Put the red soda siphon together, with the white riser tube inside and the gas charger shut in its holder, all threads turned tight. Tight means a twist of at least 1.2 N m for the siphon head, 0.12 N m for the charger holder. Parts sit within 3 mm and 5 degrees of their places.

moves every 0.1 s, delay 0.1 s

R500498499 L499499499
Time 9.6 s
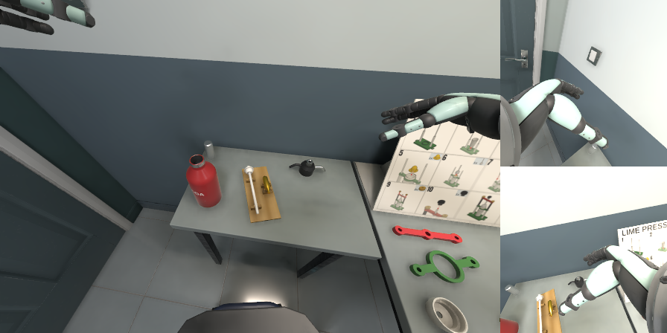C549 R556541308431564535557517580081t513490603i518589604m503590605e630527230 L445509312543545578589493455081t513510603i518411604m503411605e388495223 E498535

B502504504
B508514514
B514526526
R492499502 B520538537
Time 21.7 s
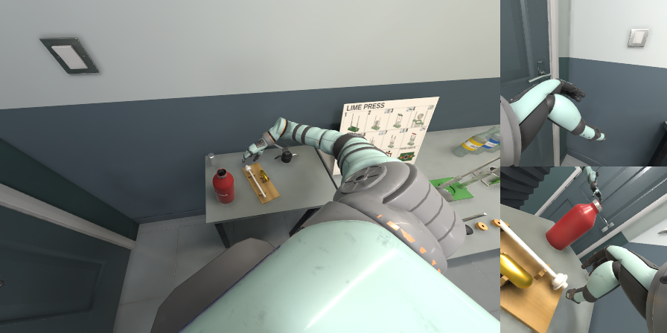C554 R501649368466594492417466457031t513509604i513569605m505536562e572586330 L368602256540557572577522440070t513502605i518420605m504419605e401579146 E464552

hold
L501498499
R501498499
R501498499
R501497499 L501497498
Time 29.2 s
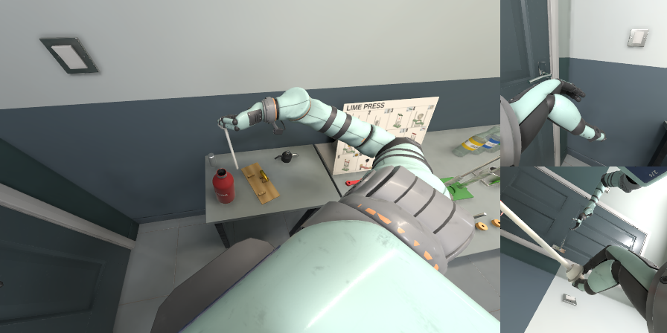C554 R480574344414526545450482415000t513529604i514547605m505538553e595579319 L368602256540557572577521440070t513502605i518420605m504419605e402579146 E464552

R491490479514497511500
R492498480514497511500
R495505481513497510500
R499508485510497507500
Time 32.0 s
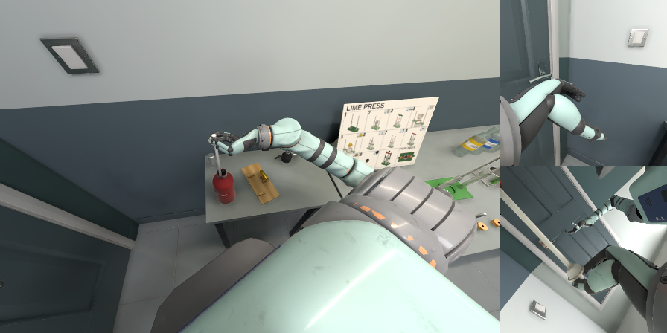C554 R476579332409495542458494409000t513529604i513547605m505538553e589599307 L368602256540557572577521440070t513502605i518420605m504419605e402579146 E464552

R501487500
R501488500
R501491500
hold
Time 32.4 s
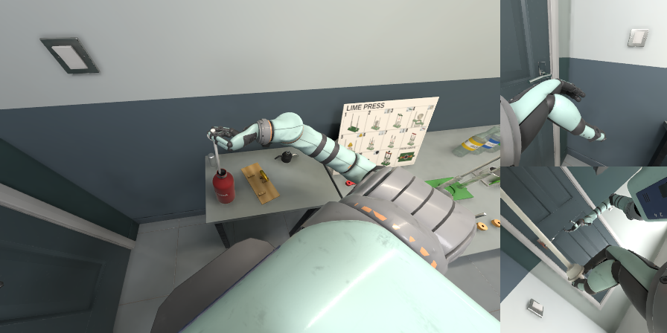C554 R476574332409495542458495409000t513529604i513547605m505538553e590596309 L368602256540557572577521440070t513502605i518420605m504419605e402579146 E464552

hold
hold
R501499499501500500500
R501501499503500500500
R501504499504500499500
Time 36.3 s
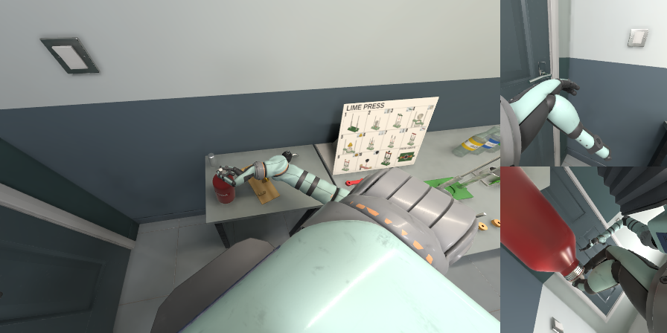C554 R476619332409493541458500409000t513530604i513547605m505538553e583611292 L368602256540557572577521440081t512522598i518399597m503401599e402579146 E464552

hold
hold
Rt501505498i501495498 L502499501
Rt501500500i500499500 L504500503
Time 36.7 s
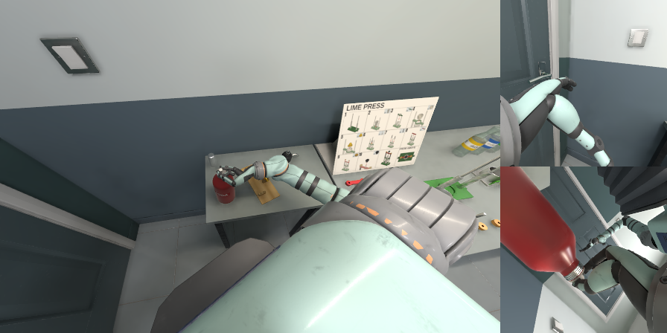C554 R476619332409493541458500409000t513529604i513547605m505538553e583611292 L368602256540557572577521440081t513531589i518390590m503390591e402579146 E464552

R500499500t500499500i500501500 L507501505500500499500
R500499500499500500500t500499500i500502500 L509502506500501499500
Rt500498500i500502500 L511503508500501499500
R501499500500500500500t500498500i500503500 L514504509500501498500
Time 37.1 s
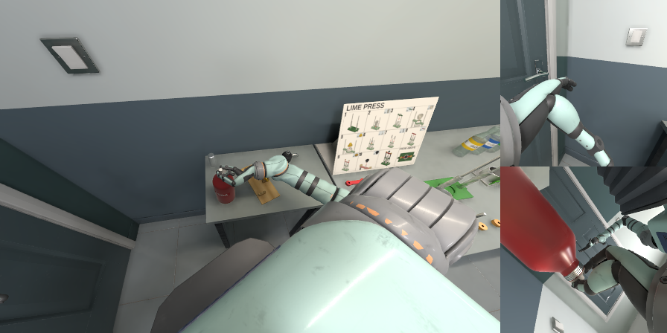C554 R476619332409493541458500409003t513527604i513549605m505538553e583611292 L371603259541556572577520440081t513531589i518390590m503390591e401579146 E464552

R505499498t500492500i499509500m500499504 L516505511501502498500
R509499496500501500500t500487500i499514500m500499503 L518506513501502498500
R515499493499502500500t500483500i499518500m500499506e510499484 L520506514501502498500
R521500491497504501500t500481500i500519500m500500504 L521506514500502498500
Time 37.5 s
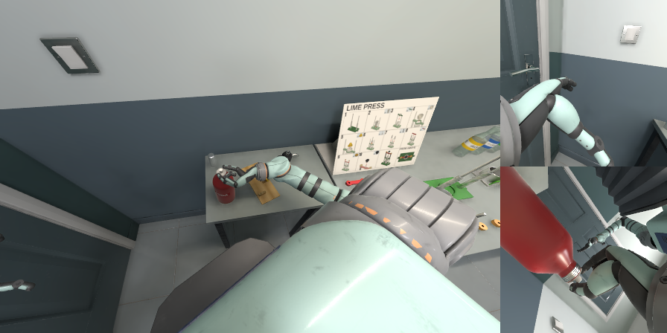C554 R479619331410494542457500409017t513518605i513559606m506537556e585611291 L378606264545554571576519438081t513531589i518390590m503390591e399580149 E464552

R524500490492507502500t500480500i500519500m500500505 L521507514500502497500
R524500492488511502500t500481499i500518499m500500504 L521507514501502497500
R524500496486512502500i500513499 L520506514501503498500
R524500500485513502500t500493499 L520507514500503498500
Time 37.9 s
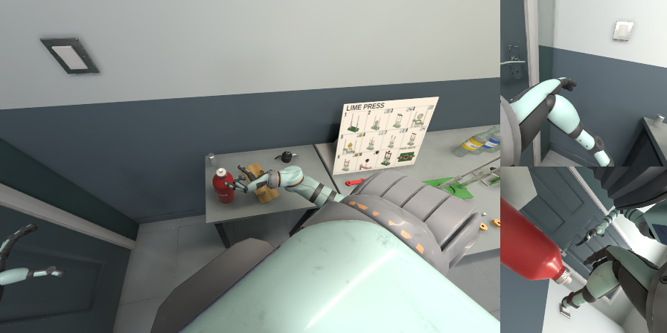C554 R489620328416499554446487417052t513495604i512583605m506537561e591610278 L387610270549552570575516436081t513531589i518390590m503390591e399586153 E464552

R523501503486513502500 L520507515500502497500
R522501505486513502500 L520507515500502497500
R521501508486513502500 L521507515500502498500
R521500510486513502500 L520506515501502498500
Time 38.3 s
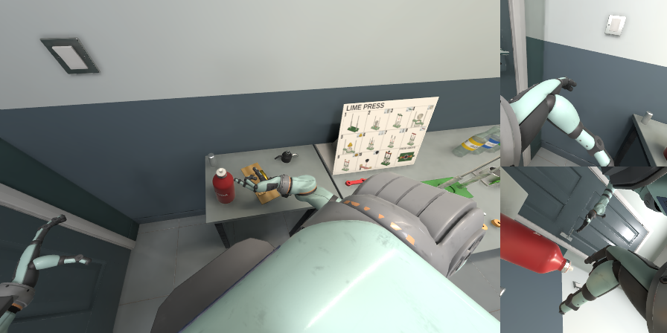C554 R499621330428510569432469434058t513491604i512586605m505537562e595608265 L396614277553550569573514433081t513531589i518390590m503390591e402595158 E464552

R521500511486513502500 L520507514501502497500
R520501512486513502500 L520507514500502497500
R518501513486513502500 L520506514500502498500
R517501514486513502500 L520507514501502498500
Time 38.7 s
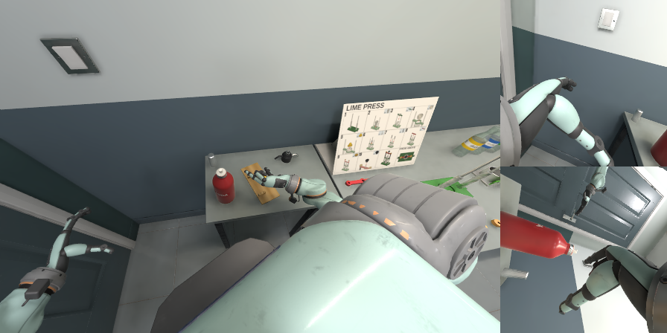C554 R508622335440523577423456453058t513491604i513586605m505537562e597606258 L404617283557547568572512431081t513531589i518390590m503390591e406603164 E464552

R517501515486513502500 L520507515501502498500
R517501516486513502500 L520507515500502497500
R517501517486513502500 L520507514500502497500
R516501517486513502500 L520506514500503498500
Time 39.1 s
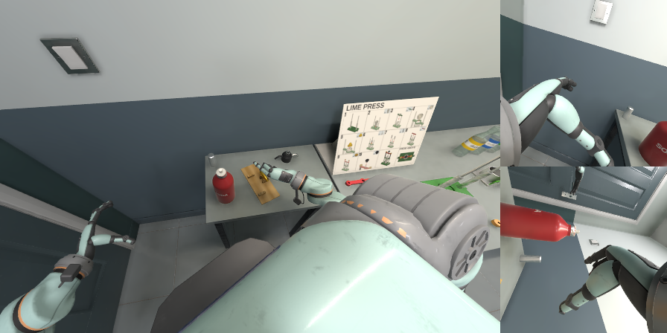C554 R517623342456541580418445483058t513491604i513586605m505537562e599603256 L414621290561544566570509429081t513531589i518390590m503390591e410610171 E464552

R515501517487513502500 L520507514500503498500
R515501518487513502500 L520507514501502497500
R515501518486513501500 L520506514501502497500
R515502519486513501500 L520507514500502498500
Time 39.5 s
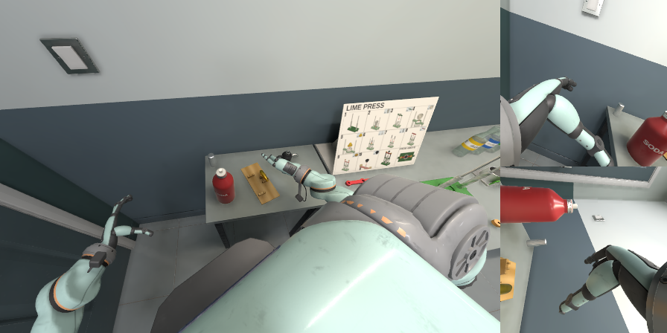C554 R524625350470556577419442511058t513491604i513586605m505537562e604599261 L423624296565541564568507427081t513531589i518390590m503390591e414614177 E464552

R514503519486513502500 L520507514500502498500
R513503519486513502500 L520506514501502498500e514510514
R513502519486513501500 L520506513501502497500
R513502519486513501500 L520507513500502497500
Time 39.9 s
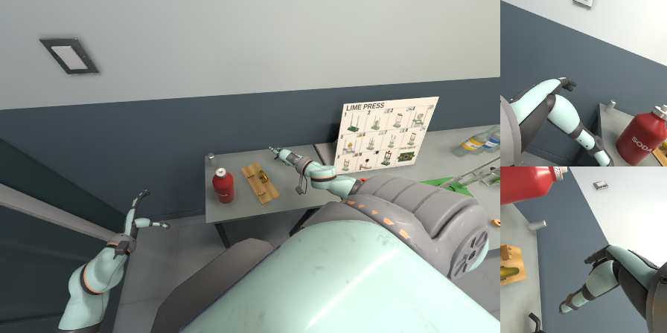C554 R531627358483572567426446539058t513491604i513586605m505537562e609592272 L432627302568538562565506425081t513531589i518390590m503390591e419619184 E464552

R513503520486513501500 L520506513500502498500
R513504520486513501500 L520506513501502498500
R512504520486513502500e501484528 L520506513501502497500
R512505520486513502500 L520506513500502497500
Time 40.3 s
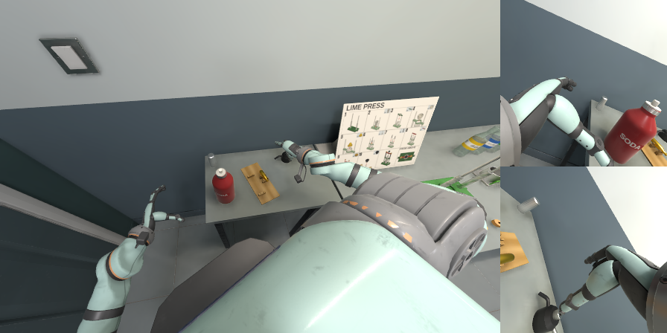C554 R537630367493585553437455563058t513491604i513586605m505537562e611585284 L442631308572535560563504423081t513531589i518390590m503390591e424621190 E464552

R512506520486512501500 L520506513500502498500
R511506519486512501500 L520506513501502498500
R511507519486513502500 L519505512501502497500
R510509519486513502500 L519505511500502497500
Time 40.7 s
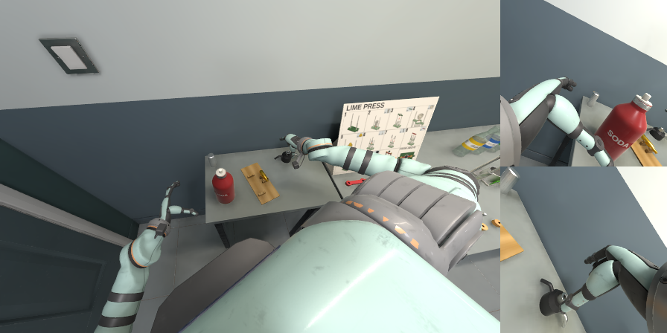C554 R542634375499594534452470582058t513491604i513586605m505537562e610578296 L451634314575531558561502421081t513531589i518390590m503390591e428623196 E464552

R510511518486513501500 L516504510500502498500
R509512516486513501500 L515504509
R507514513487512501500 L512503507500501499500
R506515510488511501500 L509501505501501499500
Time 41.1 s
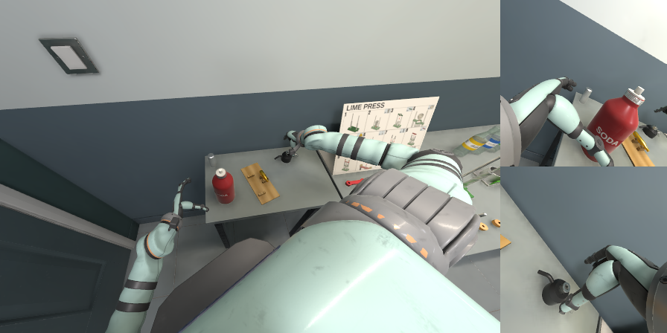C554 R547640383501599513470488595058t513491604i513586605m505537562e606576306 L458636319577529557559500419081t513531589i518390590m503390591e431624202 E464552

R503512506490508501500 L506501503
R500508502494505501500 L504500501500500499500
R500503499498503500500 L502499500
hold
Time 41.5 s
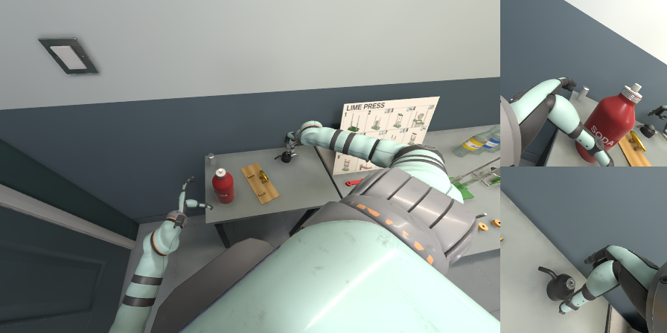C554 R548646385500600500480500598058t513491604i513586605m505537562e601577311 L461637321578528556559500419081t513531589i518390590m503390591e432624204 E464552

R500498498500500500500
R499498499
hold
hold
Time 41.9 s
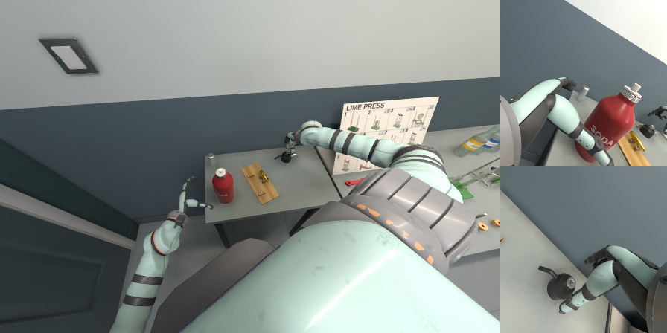C554 R548646385500600500481500598058t513491604i513586605m505537562e601578311 L461637321578528556559500419081t513531589i518390590m503390591e433624204 E464552

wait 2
R500497498 L499499498
hold
R499498498
hold
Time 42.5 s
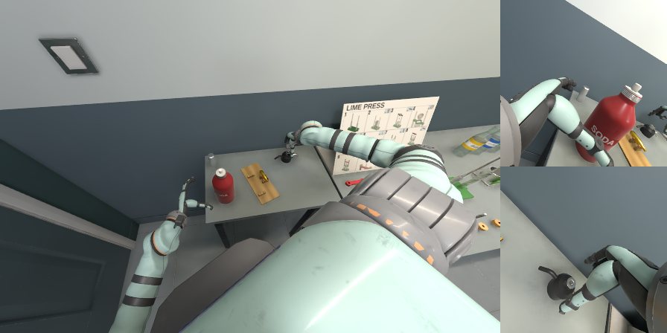C554 R548646385500600500481500598058t513491604i513586605m505537562e601578311 L461637321578528556559500419081t513531589i518390590m503390591e432624204 E464552

hold
R500498499m500500501
Ri502502499m499501510
Rt500499500i504503499m498508527
Ri505503499m498532539
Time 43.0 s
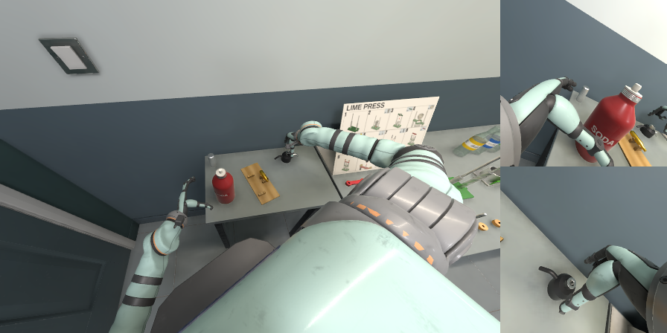C554 R548646385500600500481500598057t513491604i513585605m505536568e601578311 L461637321578528556559500419081t513531589i518390590m503390591e432624204 E464552

Rt500499500m499550533
Ri502504499m500539517
Rm501524503
Rm500512499
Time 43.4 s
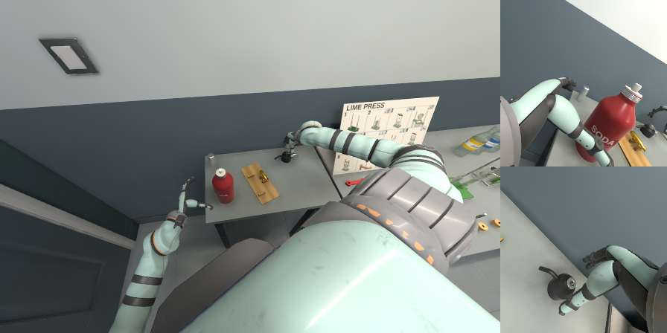C554 R548646385500600500481500598081t513490603i518586605m504581606e601578311 L461637321578528556559500419081t513531589i518390590m503390591e432624204 E464552

hold
R500499499t500505501i500494501m500495500 L502499500
R500502499t500509501i500488501m500488500 L505500502
R500505499i500489501 L510501506
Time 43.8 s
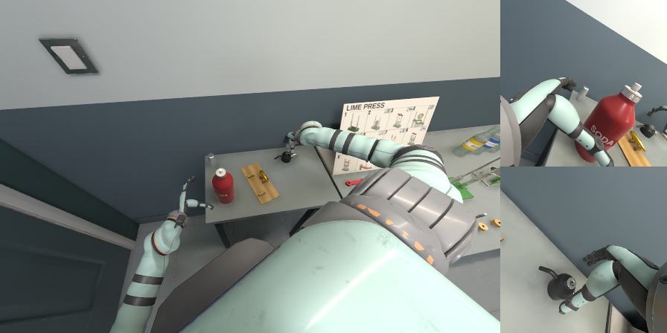C554 R548646385500600500481500598080t513492604i518585605m504585605e601578311 L461637321578528556559500419081t513531589i518390590m503390591e433624205 E464552

R500508498t500506500i500496500m500496500 L516502509500501500500
R500511498t500505500i500498500m500498500 L520504511
R500513499 L522505513
R500514499t500507501i500495500m500496500 L522504513
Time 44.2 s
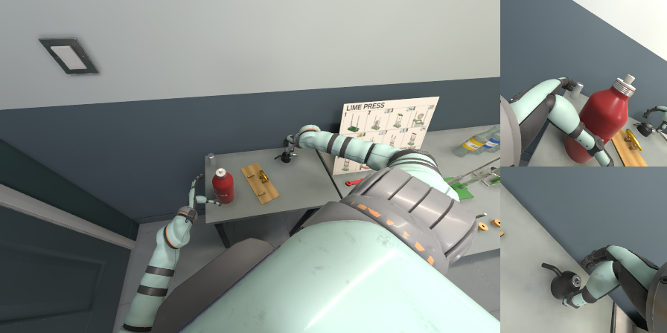C554 R548651385500600500481500598064t513501604i518577606m504577605e600581310 L469639326578528556558500418081t513531589i518390590m503390591e437624209 E464552

R500513499t500502500i500501500m500499500 L520504511
R500512498i500501500 L517504508
R500512498t500498500 L513502504
R499510498 L509501501
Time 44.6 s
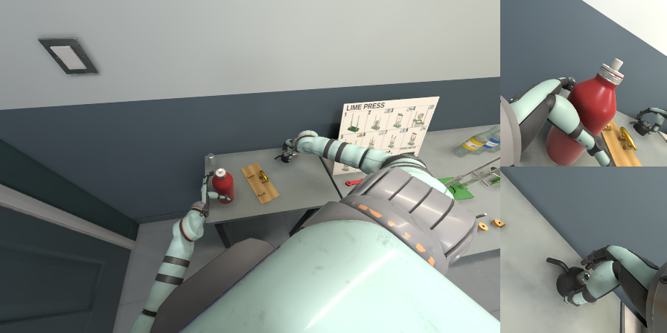C554 R548658384500600500481500598060t513504605i518576606m504576605e598585310 L477641331578528555558500418081t513531589i518390590m503390591e444624215 E464552

R499505499t500499500 L506500500
R500502499
hold
hold
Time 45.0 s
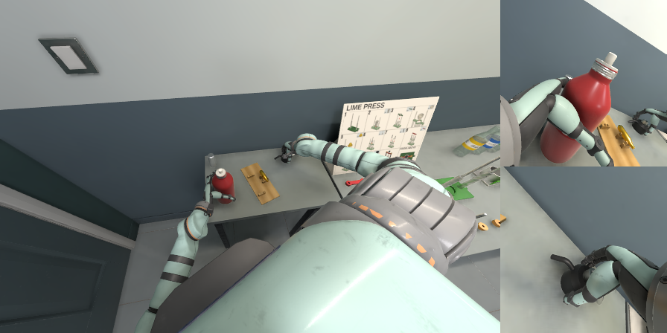C554 R548661385500600500481500598061t513503605i518576606m504576605e596588309 L479642331578528556558500418081t513531589i518390590m503390591e446624216 E464552

hold
Rt500504500i500497500m500495500 L500499499501500500500t500495504i500505504m500505504
Le493500502
Rt500504500i500497500m500495500 Lm500505504
Rt500504500i500497500m500495500 Lt500498502i500504504m500505504
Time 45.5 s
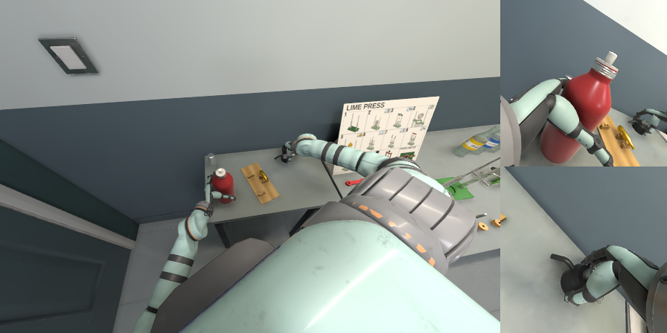C554 R548660385500600500481500598055t513505605i518574606m504572605e596587309 L479642331578527556558500418081t513528592i518394593m503394595e445623216 E464552

Rt500504500i500497500m500495500 Lt500498501i500504503m500505503
Rt500504500i500497500m500495500 Lt500498501i500505503m500505503
Rt500499500i500496500m500495500 Lt500498502i500501501m500505504
Rm500500499 Lt500498502m500504503
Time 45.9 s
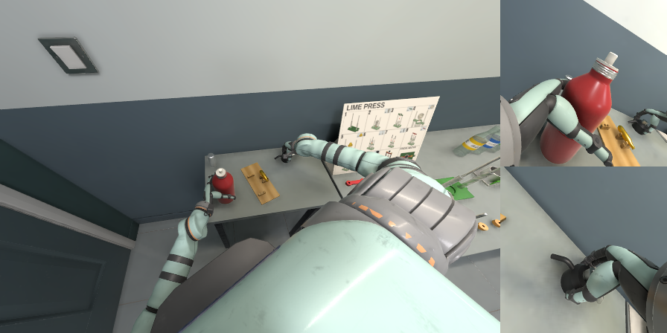C554 R548660385500600500481500598049t513508605i518571606m504568606e596587309 L479642331578527556558500418081t513525594i518399596m503400598e445623216 E464552

Ri500496500 Lt500498502m500504503
Ri500495500m500501500 Lt500497502m500505503
Ri500495500 Lt500496503m500505503
Ri500498500 Lt500496503m500505503
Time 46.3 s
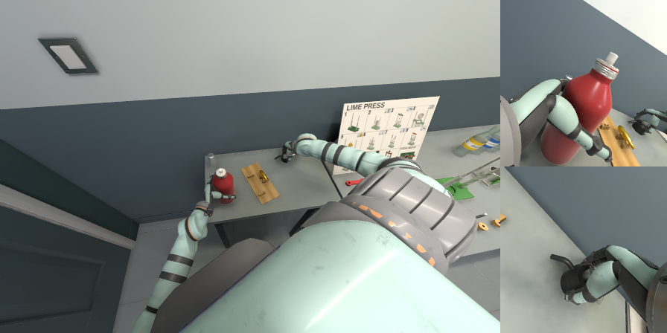C554 R548660385500600500481500598048t513506605i518566606m504568605e596587309 L479642331578527556558500418081t513522597i518397596m503405602e445623216 E464552

Rt501515499i500491498m500495499 Lt500495502m500505502
Rt502531494i500482495m500490497 Lt500496502m500505502
Rt503542487i499475492m500487496 Lt500497501m500505501
Rt503540488 Lt500498501m500504501
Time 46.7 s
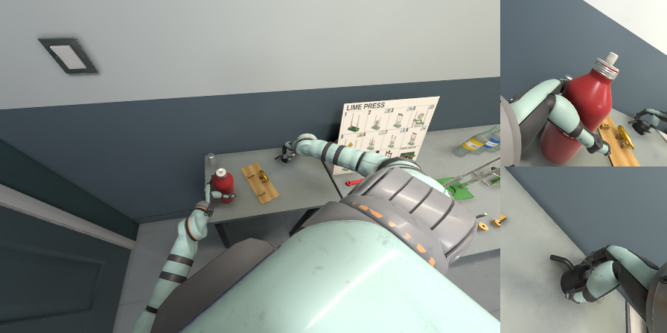C554 R548660384500600500481500598044t513509605i518564605m504566605e596587309 L479642331578527556558500418081t513517600i518397596m503410605e445623216 E464552

Rt504541486i499472491m500485496 Lt500498501m500501500
Lt500497502
Lm500499500
R500494499 Lt500495503
R500487499500499500500 Lt500493503
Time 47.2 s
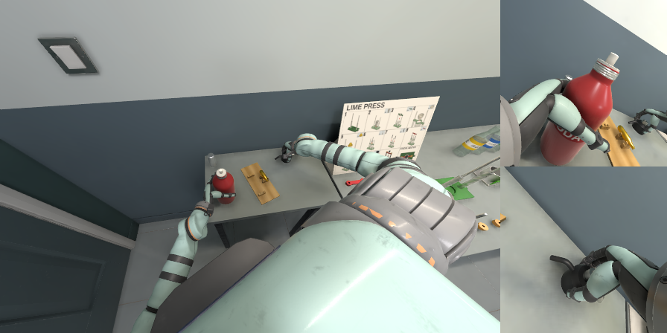C554 R548660384500600500481500598042t513510605i520564605m503566605e596587309 L479642331578527556558500418081t512514602i518398596m504412605e445623216 E464552

R499477498500498500500
R497467497501495500500 Lt500495502
R490456492501489500500 Lt500501500i500503502
R483450485500484500500 Lt500495501i500507503m500502500
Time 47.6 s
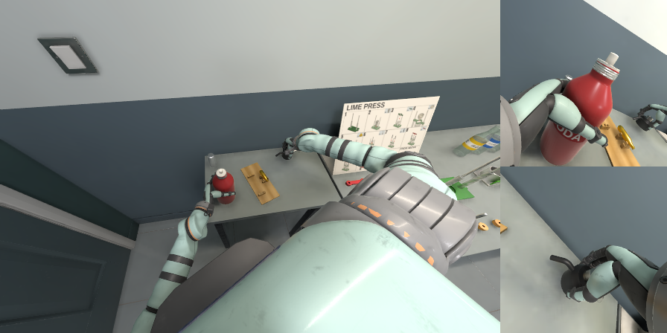C554 R548654384500600500479500598042t513510605i520564605m503566605e600581310 L479642331578527556558500418081t513508604i518398596m504412605e445623216 E464552

R475452479499481500500e509454510 Lt500494501m500503500
R469456476499481500500e504459510 Lt500491502i500508504m500506500
R464461473500481501500e500468509 Lt500492502i500506503m500506500
R462465471500481501500 Lt500493502
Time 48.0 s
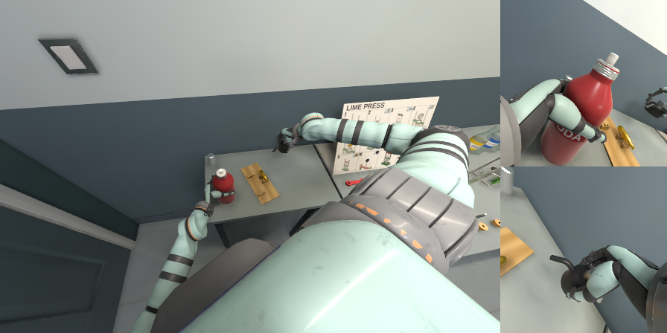C554 R537632377501600501453500588042t513510605i520564605m503566605e604563313 L479642331578527556558500418081t513504605i518404600m504413605e444623216 E464552

R461468470500481500500 Lt500491502m500506501
R459471469499481500500 L500498499t500488502
R458474468499481501500 Lt500486503i500504502
R457476467500481501500 Lt500486502i500505502m500507500
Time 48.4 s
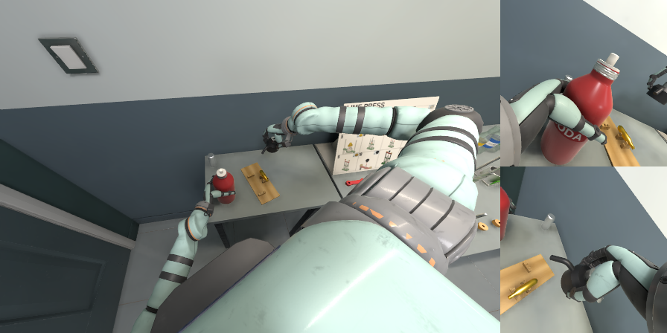C554 R521619364501600501430500571042t513510605i520564605m503566605e602555318 L479642331578527556558500418081t513505605i518406601m504413605e445623216 E464552

R456478466500481500500 Lt501485502i500506502m500508500
R455480466500481500500
R454483466500480501500 Lt500484502i500507503m500509501
R454486465499481501500
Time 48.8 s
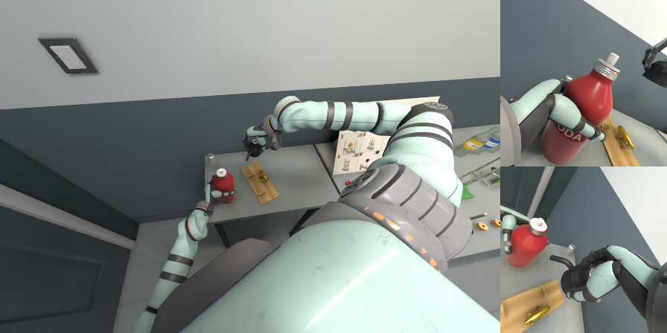C554 R502610350501600501413500549042t513510605i520564605m503566605e594559325 L479642331578527556558500418079t513502605i517407601m504413605e445623216 E464552

R454490465499482501500 Lt500483502i500507503m500510501
R456495466500483501500 Lt501481502i500508503
R464502472500488500500e464525512 Lt501479502
R474506480500493500500t505540486m501485496 Lt501478502i500509503m500511501
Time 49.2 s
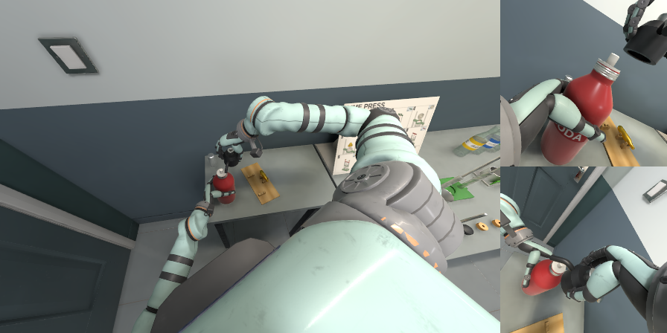C554 R483607335500600501403499523042t513510605i520564605m503566605e579569334 L480642331578527556558500418080t513503605i517407601m504414606e445624216 E464552

R487504489500496501500 Lt501477502
Lt501476501i500510503m500512500
Lt501475501i500510503
Lt501474501i500511503m500513500
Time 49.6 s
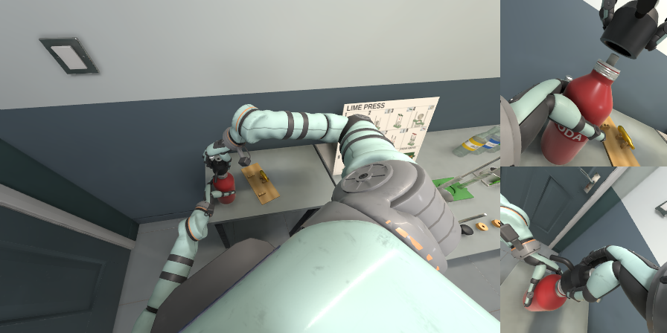C554 R476609330499600501401499516042t513510605i520564605m504566605e572575335 L480642331578527556558500418078t513502605i517408601m504414606e445623216 E464552

Lt501474501m500514500
R499498498e500484506 Lt501473500i500511503
Re501470510 Lt501471500i500511503m500515500
Re500465510 Lt501470500i500511503
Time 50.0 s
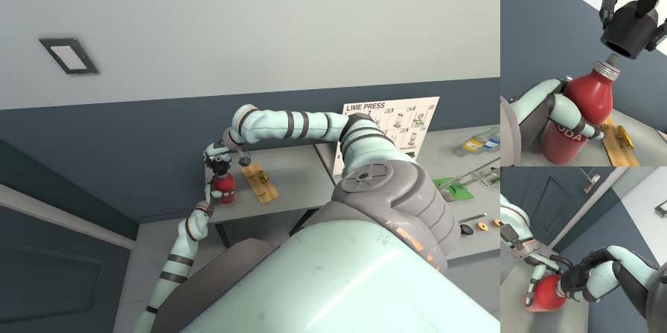C554 R476609330499600501401499516042t513510605i520564605m504566605e572573336 L480642331578527556558500418076t513501606i517409601m504414606e445623216 E464552

Re498466508 Lt501470500i500512503m500516500
Re497468507 Lt501468499i500513503
hold
Rt506541486 Lt501466499i500513504m500518500
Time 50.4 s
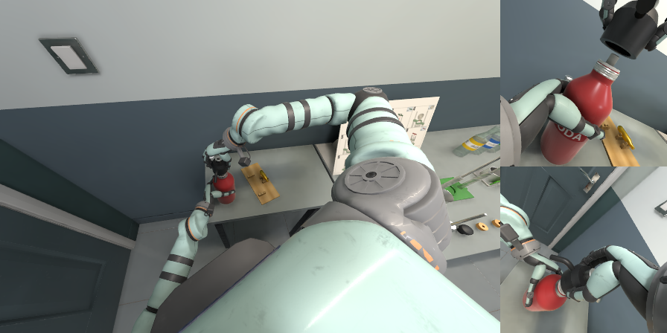C554 R476609330499600501401499516042t513510605i520564605m504566605e571558340 L480642331578527556558500418075t513500606i517410601m504414606e445624216 E464552

Lt501465498i500514503
hold
Lt502463498i500516504m500519500
hold
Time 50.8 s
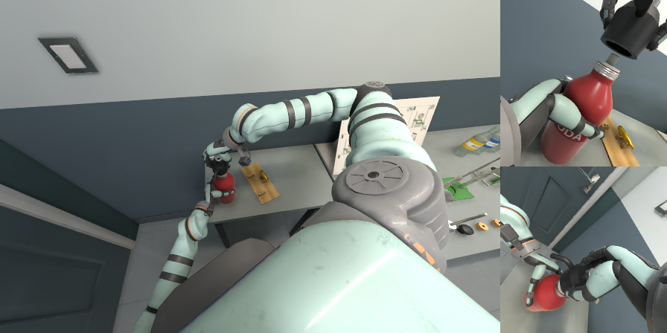C554 R476609330499600501401499516042t516510605i520564605m504565605e571557340 L480642331578527556558500418074t513499606i517411601m504414606e445624216 E464552

R501500498501500500500 L500499499
R502503498502500499500 L500500499
R501506498502500498500t502541486i497472491 L500501498e495498502
R501509498502500498500 L500502498e495498502
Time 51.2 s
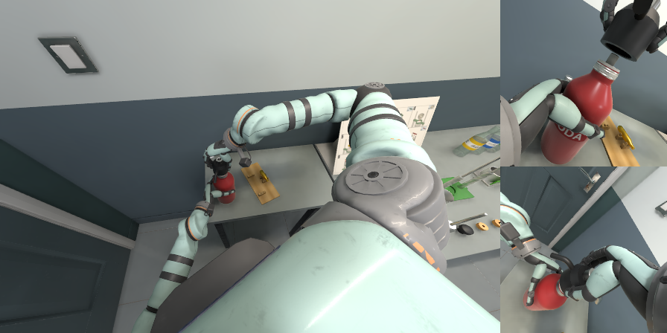C554 R476610330499600502401499516042t516510605i520564605m504565605e571557340 L480642331578527556558500418074t513499606i517410601m504414606e445623216 E464552

R501510499 L500503499t500463497m499520499e498499502
R500509499 L500503499
R499506499
R500504500
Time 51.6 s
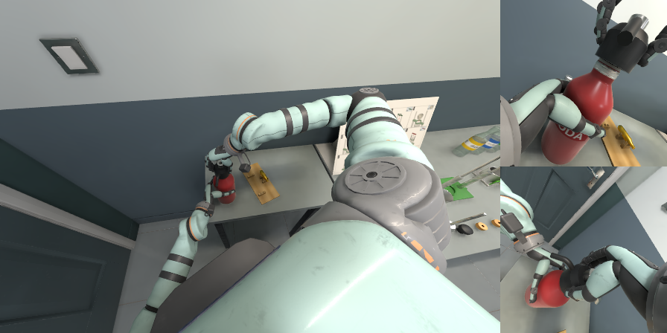C554 R477615331501600504401500516042t516510605i520564605m504564605e570560341 L480643332578527556558501418074t515499606i518410601m504414606e444623217 E464552

R500504500t501541485m501488497
R500505500
hold
Lt497463497i499515504
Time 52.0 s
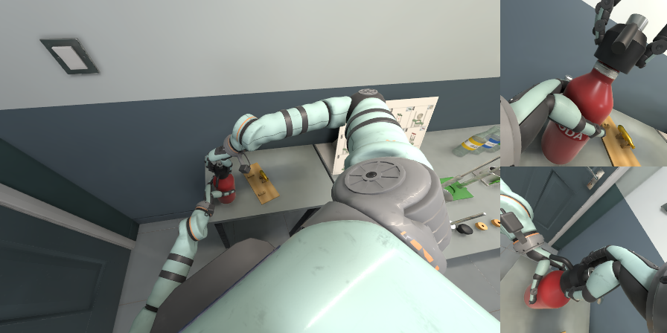C554 R476615331500600504401500516042t515509605i520563605m504564604e570561341 L479643332578527556558501418074t515499606i518410601m504414606e443623218 E464552

hold
R500505501
hold
hold
